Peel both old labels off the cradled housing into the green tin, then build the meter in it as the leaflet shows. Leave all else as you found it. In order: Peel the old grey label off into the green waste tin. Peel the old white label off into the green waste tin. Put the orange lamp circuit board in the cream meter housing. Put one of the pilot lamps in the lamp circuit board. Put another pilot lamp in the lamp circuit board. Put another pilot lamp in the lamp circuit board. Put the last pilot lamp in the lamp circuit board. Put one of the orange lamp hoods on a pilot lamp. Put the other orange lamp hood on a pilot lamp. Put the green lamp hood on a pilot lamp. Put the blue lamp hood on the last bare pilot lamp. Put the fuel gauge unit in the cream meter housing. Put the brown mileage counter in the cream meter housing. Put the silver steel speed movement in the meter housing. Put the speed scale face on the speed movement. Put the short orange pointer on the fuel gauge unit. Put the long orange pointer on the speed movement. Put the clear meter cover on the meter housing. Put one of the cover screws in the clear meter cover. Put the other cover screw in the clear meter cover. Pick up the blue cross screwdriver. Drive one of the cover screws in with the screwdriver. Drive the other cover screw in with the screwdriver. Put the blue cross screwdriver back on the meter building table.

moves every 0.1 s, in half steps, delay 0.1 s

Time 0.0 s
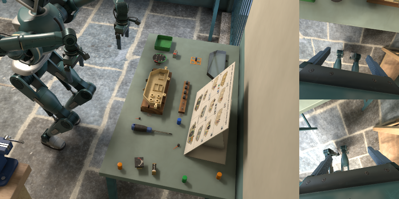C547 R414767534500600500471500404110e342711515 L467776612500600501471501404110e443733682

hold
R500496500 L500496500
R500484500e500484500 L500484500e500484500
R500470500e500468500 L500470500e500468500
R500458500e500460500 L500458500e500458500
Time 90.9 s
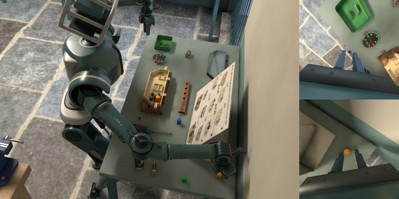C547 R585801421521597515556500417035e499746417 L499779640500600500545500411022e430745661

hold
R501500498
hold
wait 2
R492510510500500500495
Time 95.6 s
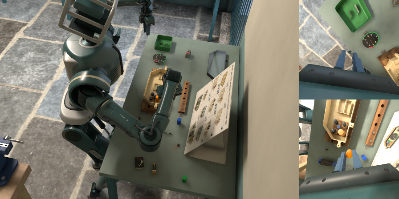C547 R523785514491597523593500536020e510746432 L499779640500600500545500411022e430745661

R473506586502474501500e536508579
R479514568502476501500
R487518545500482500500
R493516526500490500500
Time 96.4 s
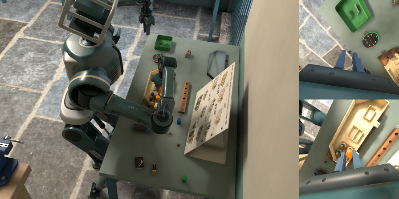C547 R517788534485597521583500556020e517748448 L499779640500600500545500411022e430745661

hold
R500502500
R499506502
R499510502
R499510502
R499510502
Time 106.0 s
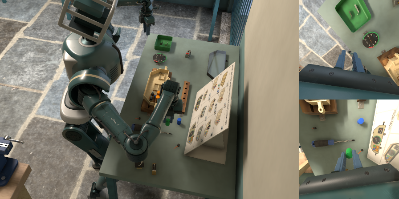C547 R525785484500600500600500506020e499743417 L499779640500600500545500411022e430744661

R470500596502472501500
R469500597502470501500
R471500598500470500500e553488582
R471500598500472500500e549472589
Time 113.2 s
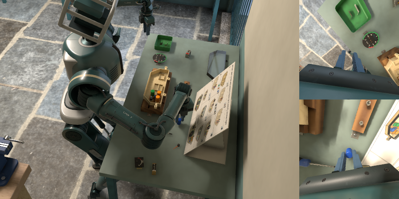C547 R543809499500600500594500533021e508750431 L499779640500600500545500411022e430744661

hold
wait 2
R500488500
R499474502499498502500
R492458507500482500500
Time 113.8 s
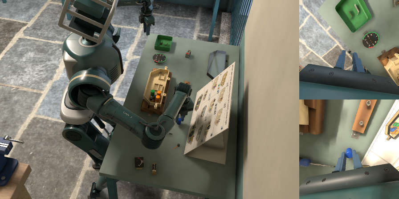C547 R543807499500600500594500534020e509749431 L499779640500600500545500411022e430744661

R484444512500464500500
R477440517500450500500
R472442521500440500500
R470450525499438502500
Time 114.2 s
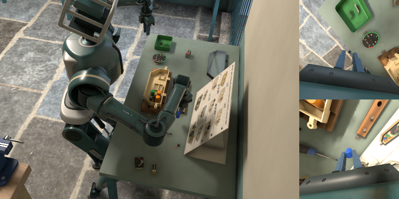C547 R539795502501600500580500560020e510743432 L499779640500600500545500411022e430744661

R467458527499438502500
R462468532500438500500e511478517
R456478535500438500500
R452488538500438500500
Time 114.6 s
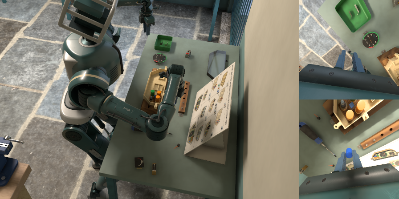C547 R531786508500600500543500590020e513739436 L499779640500600500545500411022e430744661

R450496541500440500500
R449498543501440503500
R447500542499438502500
R448502540500438500500
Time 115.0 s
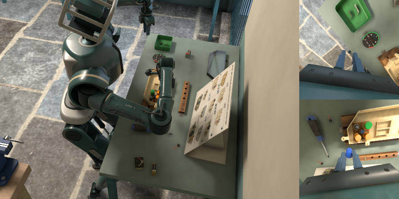C547 R520785517500600500496500600020e516739444 L499779640500600500545500411022e430744661

R450502541502440501500
R458508534502448501500
R468516526500456500500
R480516516500468500500
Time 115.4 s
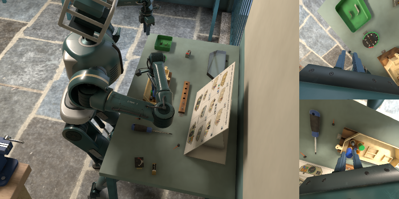C547 R510786525500600500458500591020e518739450 L499779640500600500545500411022e430744661

R488512509500482500500
R495506504500492500500
R499502502
hold
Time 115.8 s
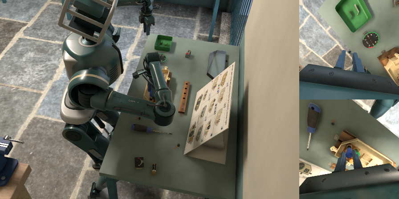C547 R507789527500600500443500582020e519741453 L499779640500600500545500411022e430744661

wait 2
R500502500
R500506500
R498510499
R498512499
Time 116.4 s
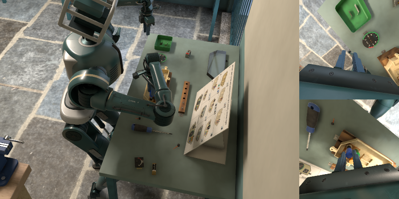C547 R507790527500600500444500583020e519741453 L499779640500600500545500411022e430744661

R500512500
R500510500
R501510498
R501512498
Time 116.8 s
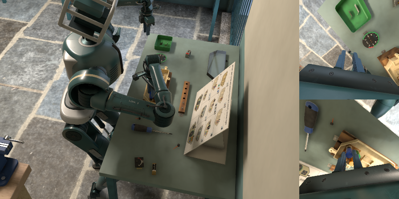C547 R507793527500600500444500583020e518743453 L499779640500600500545500411022e430744661

R500512500
R500510500
R500510500
R500510500
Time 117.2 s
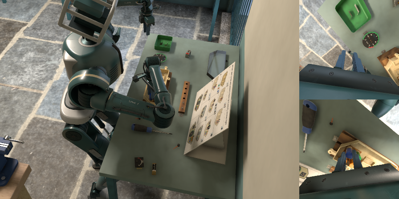C547 R507795527500600500444500583020e518744452 L499779640500600500545500411022e430744661

R500510500
R500510500
R500508500
hold
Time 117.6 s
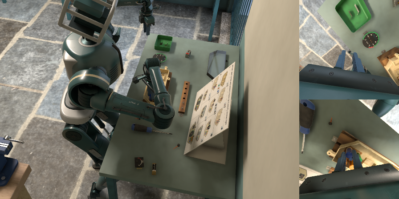C547 R507797527500600500444500583020e518745452 L499779640500600500545500411022e430744661

hold
R500504500500500500510
R500502500500500500508
hold
R500496500
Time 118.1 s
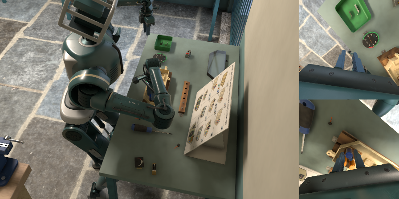C547 R507797527500600500444500583028e518745452 L499779640500600500545500411022e430744661

R500480500
R498464495500500500533
R495464468500506500500
R493474434500510500500
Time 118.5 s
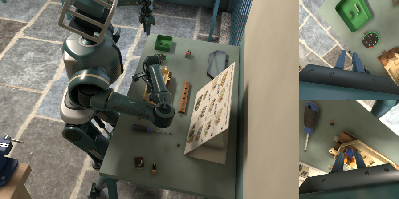C547 R506791524500600500445500584041e518742449 L499779640500600500545500411022e430744661

R489488412500514500500
R488498402500516500500
R486502401499516502500
R486502401499514502500
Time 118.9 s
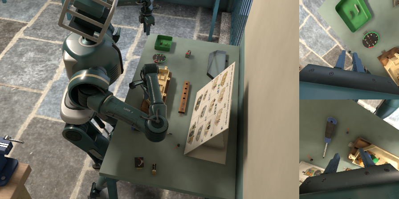C547 R504790503500600500455500589061e508741428 L499779640500600500545500411022e430744661

R490502401500514500500e421486402
R493502400498516499500
R502500401497516501500
R509500400499516502500
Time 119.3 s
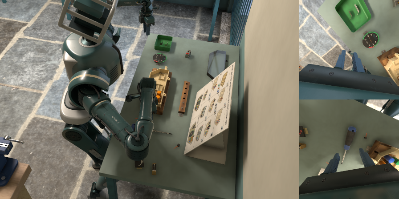C547 R503790481500600500466500594061e488739407 L499779640500600500545500411022e430744661

R507502401500516500500
R498502401500514500500
R489502400500514500500
R480504403498514499500
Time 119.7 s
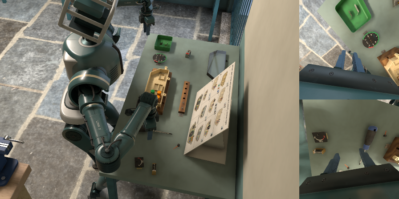C547 R503790462500600501475499597061e469737397 L499779640500600500545500411022e430744661

R471514407498516499500
R467526415500516500500
R472536430499514502500
R484540446497512501500
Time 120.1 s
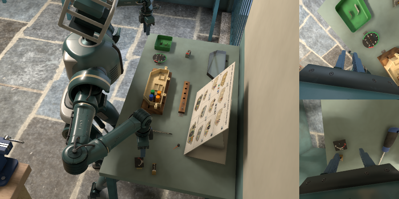C547 R497794442500600501487499599061e442733393 L499779640500600500545500411022e430744661

R492534464498510499500
R497522480
R499510490500502500500
hold
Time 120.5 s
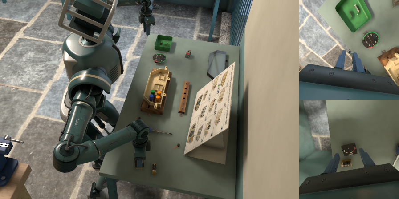C547 R495801435500600500493500600061e434731393 L499779640500600500545500411022e430744661

hold
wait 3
R500510504500498500495
R499522506500496500500
R498528504
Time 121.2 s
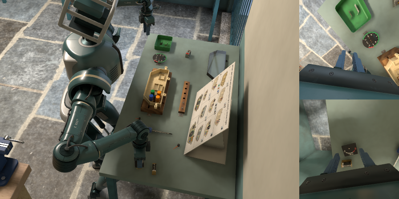C547 R495802436500600500492500600056e435731393 L499779640500600500545500411022e430744661

R499526502
R500522500
R500518500
R500512500
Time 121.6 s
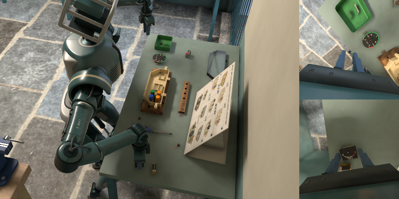C547 R495808436500600500491500600056e437732393 L499779640500600500545500411022e430744661

hold
hold
R500498500500500500495
hold
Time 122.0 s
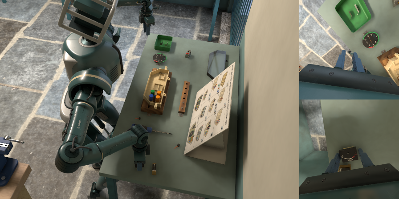C547 R495809436500600500491500600056e437732393 L499779640500600500545500411022e430744661

hold
R500500500500500500495
hold
R500500500500500500495
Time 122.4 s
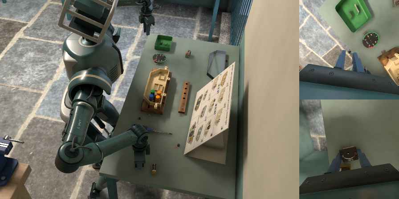C547 R495809436500600500491500600047e437732393 L499779640500600500545500411022e430744661

hold
R500500500500500500495
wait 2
R499488502
R500474504
R503448515
R509426530500502500500
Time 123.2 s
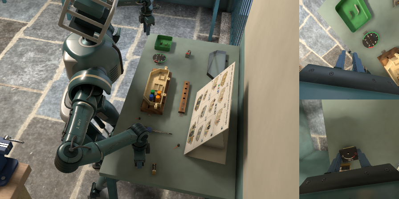C547 R495804437500600500491500600047e436731393 L499779640500600500545500411022e430744661

R516420545500504500500
R524426556500506500500
R528446574499506502500
R529468589499506502500e622512515 Le500502500
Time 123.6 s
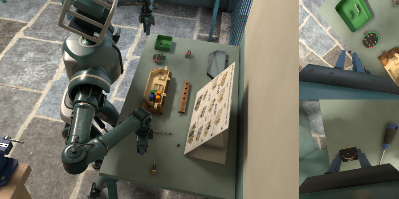C547 R499788448501600500494500600047e451734393 L499779640500600500545500411022e430744661

R526486599502506501500
R519496599502506501500
R506502601500504500500
R501500603501504498500
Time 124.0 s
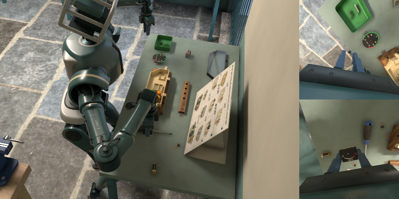C547 R504785469499600499499501600047e479737401 L499779640500600500545500411022e430744661

R507500604501506498500e611502572
R515500602502506501500e603498586
R520500600502506501500
R520500600500506500500
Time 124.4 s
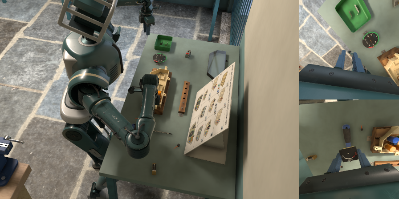C547 R506785492499600499503501600047e502738420 L499779640500600500545500411022e429743660

R519500599501506498500
R518500601
R520498600502504501500
R520498600500506500500
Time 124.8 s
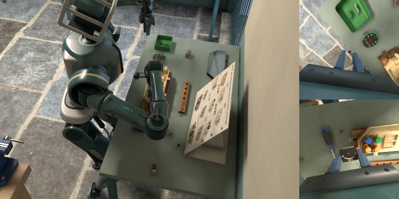C547 R509785511500600499506501600047e513738437 L499779640500600500545500411022e429743660

R520500600501506498500
R520500600501506498500
R519500599
R519500599502504501500
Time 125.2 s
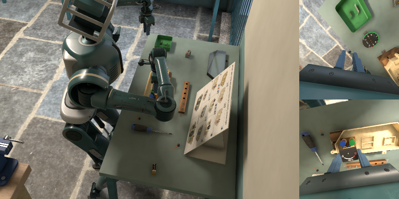C547 R514785536500600499511501599047e521738465 L499779640500600500545500411022e429743660

R520498600503506499500
R523498599501506498500
R521500598501504498500
R520504593503504499500
